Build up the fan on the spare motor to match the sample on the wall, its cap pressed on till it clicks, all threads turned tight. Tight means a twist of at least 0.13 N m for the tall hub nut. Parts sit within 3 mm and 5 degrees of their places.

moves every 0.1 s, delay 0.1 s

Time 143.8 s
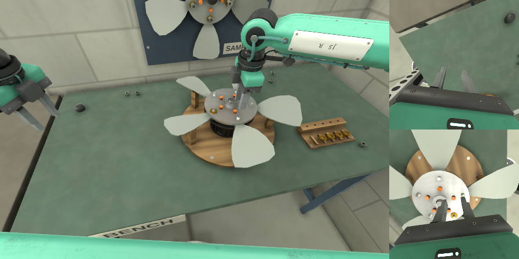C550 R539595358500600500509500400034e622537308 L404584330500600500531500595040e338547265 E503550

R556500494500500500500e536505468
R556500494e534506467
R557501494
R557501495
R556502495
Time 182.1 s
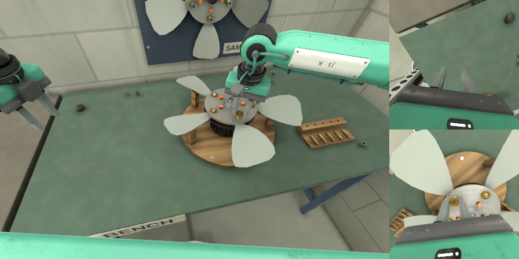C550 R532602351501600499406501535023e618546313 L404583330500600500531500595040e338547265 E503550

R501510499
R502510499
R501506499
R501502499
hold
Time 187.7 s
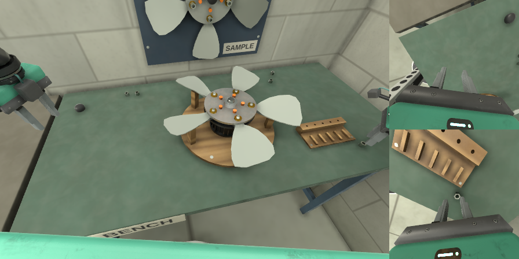C550 R649625344500600500567500575029e658556251 L404583330500600500531500595040e338547266 E503550

R501501501500519500500
R501501500500518500500
R500501500500518500500
R500501501500518500500
R501502501500518500500
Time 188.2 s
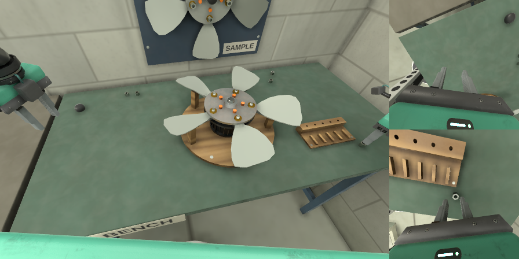C550 R650626344500600500588500548029e657556252 L404583330500600500531500595040e338547266 E503550

R501502500500518500500
R501503500500518500500e500498504
R501505500500517500500
R501512501500513500500
R500518500500508500500
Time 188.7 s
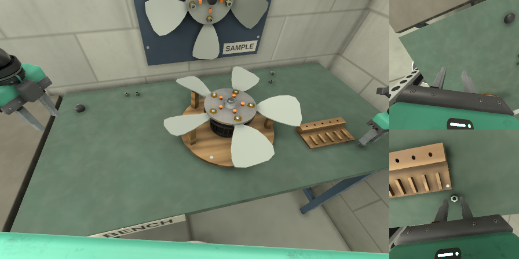C550 R651630345500600500598500520029e657557253 L404584330500600500531500595040e338547266 E503550

R500514499500504500500
R500505499500502500471
hold
R499499499
hold
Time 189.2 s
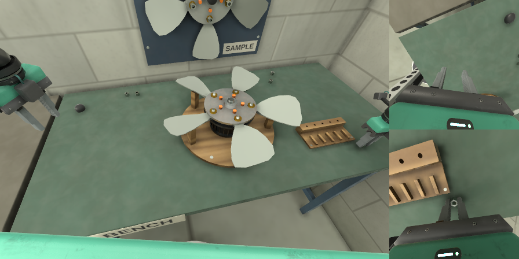C550 R651634345500600500599500516016e657558254 L404584330500600500531500595040e338547266 E503550

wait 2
R500492499
R499482500500499500500
R492467501500495500500
R483457503500490500500
R469459507500482500500
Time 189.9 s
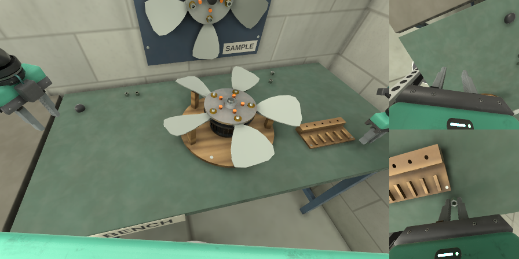C550 R649625346500600500598500521016e657556253 L404584330500600500531500595040e338547266 E503550

R457469510500475500500e495492517
R450476512500471500500e494492522
R449477512500470500500e492492527
R449477512500470500500e491493528
R449477512500469500500e489493531
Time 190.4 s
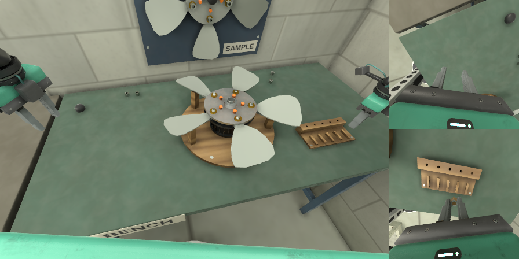C550 R626610352500600500578500563016e654552263 L404583330500600500531500595040e338547266 E503550

R449477512500469500500e488492531
R449478512500470500500e486490532
R449478512500470501500
R449478512500469501500
R448482513500468500500
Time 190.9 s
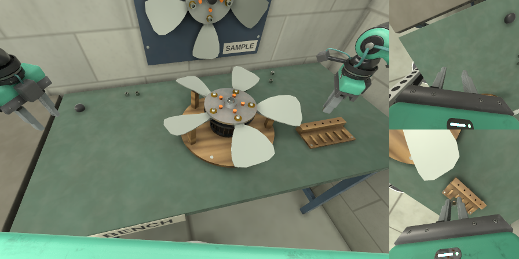C550 R600598359500600500533500594016e647547280 L404583330500600500531500595040e338547266 E503550

R447487513500468500500
R446493513500468500500e474494537
R446496513501468500500e472494536
R446498513501468500500e469495536
R446498513500467501500e466497536
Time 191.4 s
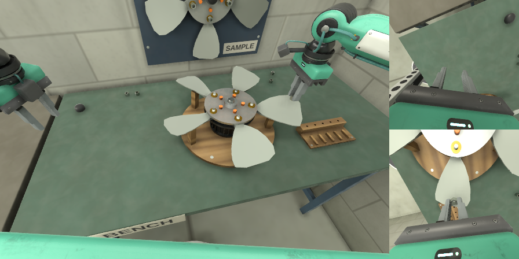C550 R572594366501600500475500597016e633544299 L404583330500600500531500595040e338547265 E503550

R446498513500467501500
R446498514501468500500
R446498514501467500500
R447498513500467500500
R447498513500468501500
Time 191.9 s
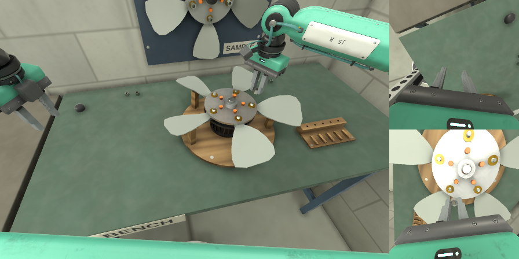C550 R543593374500600499425501566016e614543316 L404583330500600500531500595040e338547265 E503550

R446498513501468501500
R446498513501467500500e451498523
R450499512501469500500e453498519
R468502507501480500500
R489507502
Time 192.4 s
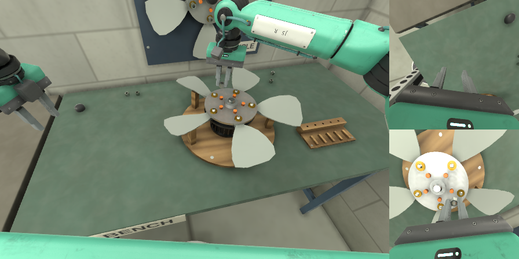C550 R516593381500600499401501516016e592543326 L404583329500600500531500595040e339547265 E503550

R502507499
R504505499
hold
hold
hold
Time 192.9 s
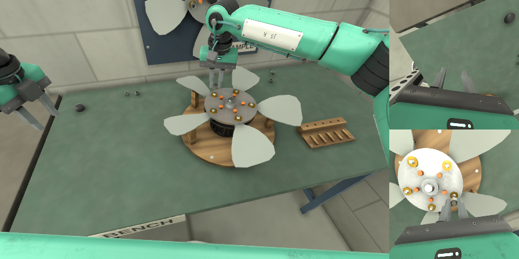C550 R515596381500600500401500513016e592544327 L404583329500600500531500595040e338547265 E503550

hold
hold
hold
hold
R502499498
hold
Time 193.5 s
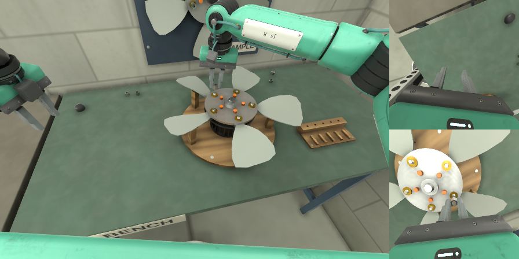C550 R515596381500600500401500513016e592544326 L404583329500600500531500595040e339547265 E503550

hold
hold
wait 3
R501507499
R502514499
R502514499
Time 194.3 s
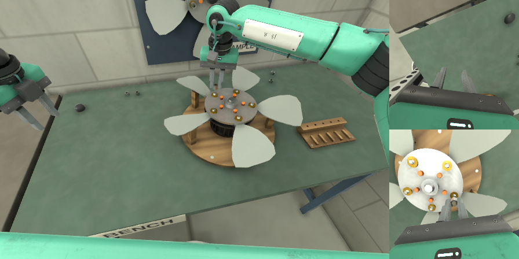C550 R515598381500600500401500513016e592545327 L404583329500600500531500595040e339547265 E503550

R501508499
R501504499
R501503499
R502502499
hold
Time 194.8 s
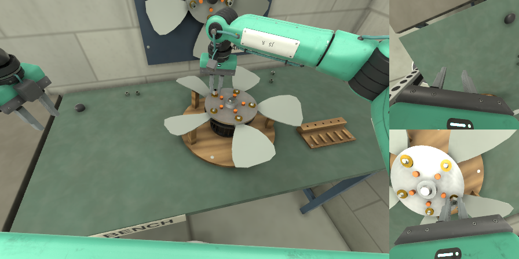C550 R515601381500600500401500513016e592547327 L404583329500600500531500595040e339547265 E503550

hold
R502502499499523501500
R502502499499546501500
R502502499499558500500
R502502499500559500500
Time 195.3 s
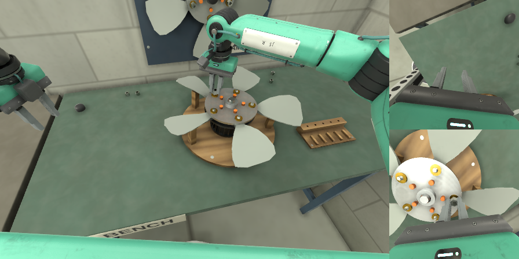C550 R515601381500600500420500560016e593547327 L404583330500600500531500595040e339547266 E503550

R502502499500560500500
R502502499499559500500
R502502499499559500500e497496501
R502502499499559499500
R502502499500559499500
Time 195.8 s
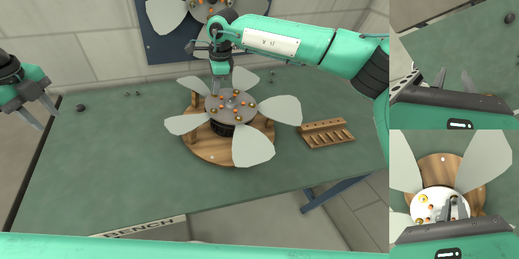C550 R515602381500600500513500599016e592545327 L404583330500600500531500595040e339547266 E503550

R502502499500559499500
R502502499499559500500
R502502499499559500500
R502502499499559499500
R502502499499559499500
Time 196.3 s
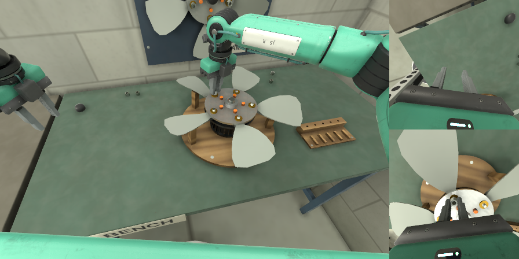C550 R515602381500600500592500538016e592543327 L404583330500600500531500595040e339547266 E503550

R502502499500559500500
R502501499500559500500e498494500
R502501499499559499500
R501501499499558499500
R501501499499559500500
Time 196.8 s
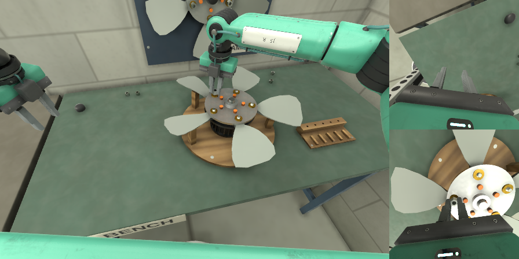C550 R515602381500600500580500439016e592540326 L404583330500600500531500595040e339547266 E503550

R502501499500559500500
R502501499500558500500
R502501499499555500500
R502501499499536500500
hold
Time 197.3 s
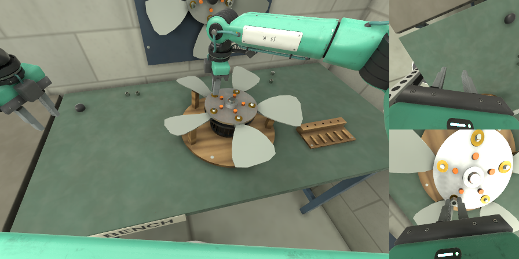C550 R515602381500600500500500400016e592538326 L404583330500600500531500595040e339547266 E503550

hold
hold
R501501499500501500510
R501501499500501500508
hold
hold
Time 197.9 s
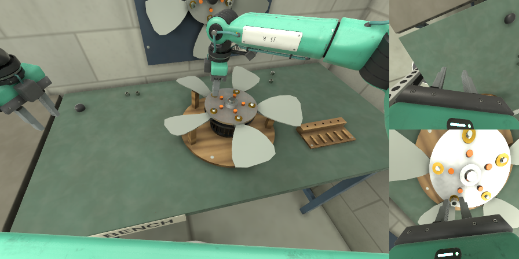C550 R515602381500600500497500400024e592539326 L404583330500600500531500595040e339547265 E503550

R501499498500486500500
R501499498500463500500
R501499499500447500500
R501499499501441500500
R501499499501439500500e499504501
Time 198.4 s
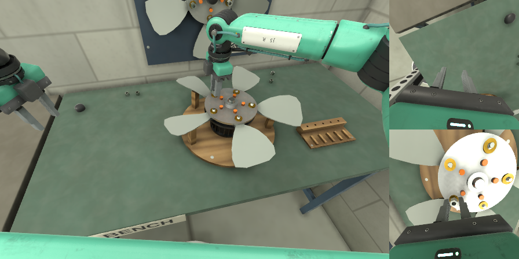C550 R515602381500600499549499413024e592541326 L404583329500600500531500595040e339547265 E503550

R501499499500439500500
R501499499500439500500
R501500498500439501500
R501499499501440501500
R501499499501440501500
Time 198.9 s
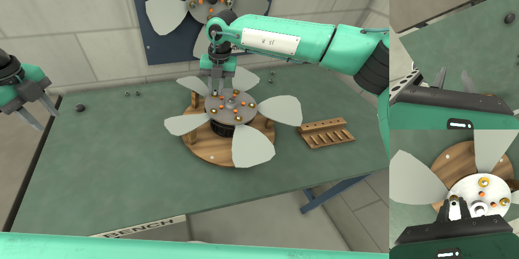C550 R515602381500600499600500504024e592543326 L404584329500600500531500595040e339547265 E503550

R501499499501439500500
R501499499500439500500e499502500
R501499499500439500500
R501499499500440500500
R501499498500439501500
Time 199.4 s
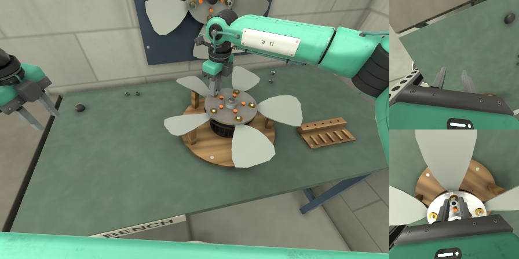C550 R515602381500600499543500590024e592545327 L404583329500600500531500595040e339547265 E503550

R501499499500439501500
R501500499501439500500
R501500499501440500500
R501499498500440500500
R501499499500439500500e499501500
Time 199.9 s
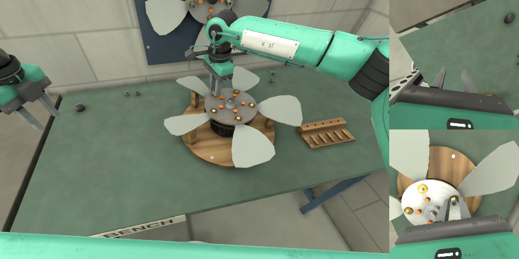C550 R515602381500600500439500580024e593547327 L404583329500600500531500595040e339547265 E503550

R501499499500440501500
R501499499500439501500
R501499499500439500500
R501499499501440500500
R501499499501452500476
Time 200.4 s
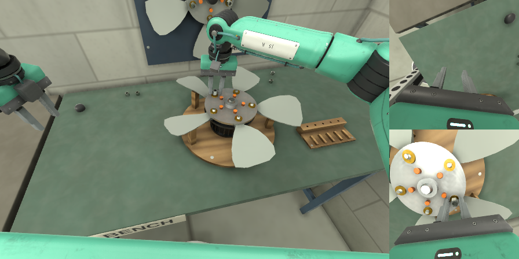C550 R515602381500600499401500483024e592548327 L404583329500600500531500595040e338547265 E503550

R501499499500475500500
hold
hold
R501499499500513500500
R501499499500536500500
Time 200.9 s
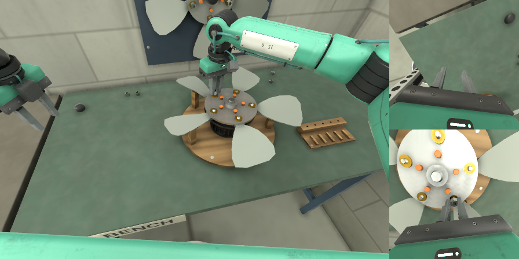C550 R515602381500600500411500454016e592549327 L404583329500600500531500595040e339547265 E503550

R501499499500554500500e497496501
R501499499500560500500
R501499499500560500500
R502499499500561500500
R502499499500561500500
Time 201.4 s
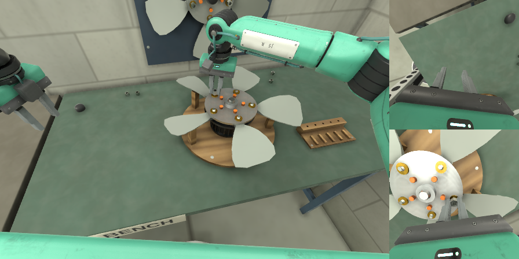C550 R515602381500600500411500546016e592547327 L404583329500600500531500595040e339547265 E503550

R502499499500561500500
R502499499499560500500
R502499499499561500500
R502499499500561500500e497495501
R502499499500560499500
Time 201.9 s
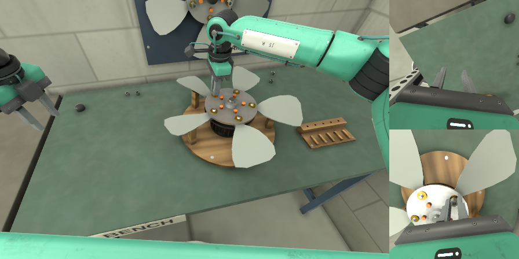C550 R515602381499600500501500600016e593546326 L404583329500600500531500595040e339546265 E503550

R502499499499560499500
R502499499499561500500
R502499499500561500500
R502499499500560499500
R502499499499561500500
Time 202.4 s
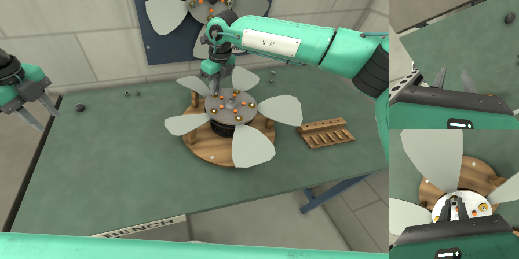C550 R515602381500600500589500546016e593544326 L404584329500600500531500595040e339547265 E503550

R502498498499561500500e497492500
R502498498499561499500
R501498498499561499500
R501498499499561500500
R501498499500561500500
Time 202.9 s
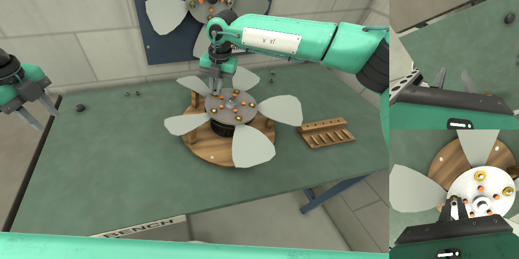C550 R515602381500600500581500442016e592540326 L404583329500600500531500595040e339547265 E503550

R501498499500560499500
R501498499499560500500
R501498499500547500500
R501498499500524500500
R501498499500507500500
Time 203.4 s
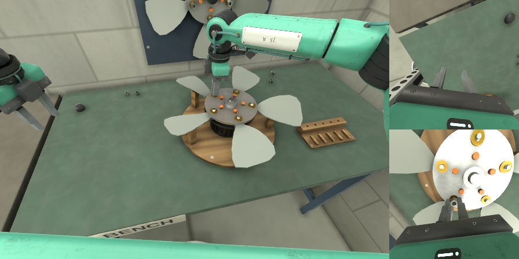C550 R515602381500600500499500400016e592538326 L404583329500600500531500595040e339547265 E503550

hold
hold
R501498499500500500510
R501498499500500500508
hold
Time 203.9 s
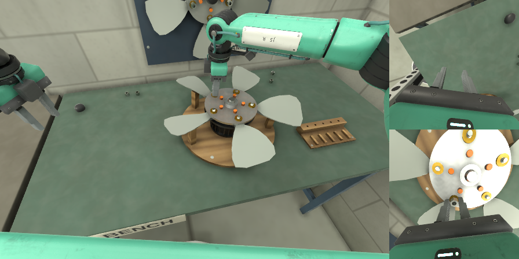C550 R515602381500600500497500400024e592538326 L404583329500600500531500595040e339547265 E503550

hold
R501500498500487500500
R501500498500463500500
R501499499500446500500
R501499499500440500500
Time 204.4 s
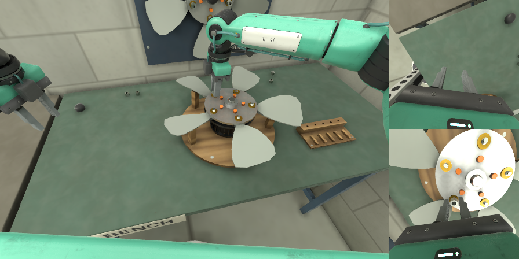C550 R515602381500600499540499408024e592540326 L404583329500600500531500595040e339547265 E503550

R501499499501439500500
R501499499501440501500
R501499499500439501500e499504501
R501499499500440500500
R501499499501439500500
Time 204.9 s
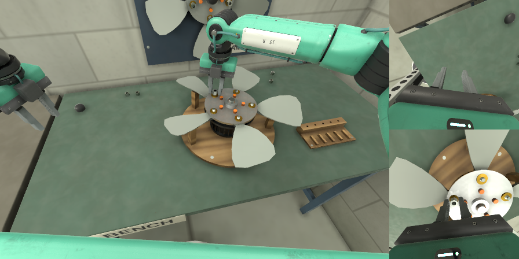C550 R515602381500600499600500493024e592542326 L404584329500600500531500595040e338547265 E503550

R501500498501440501500
R501499498500440501500
R501499499500440500500
R501499499501439500500
R501499499501439500500
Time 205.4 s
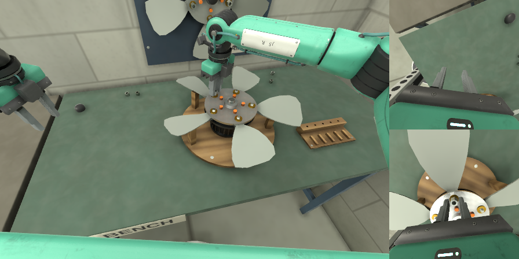C550 R515602381500600500552500585024e592545326 L404584329500600500531500595040e338547265 E503550

R501499499500439500500e497502501
R501499499500440500500
R501499499500440501500
R501499499500439501500
R501499499500439500500
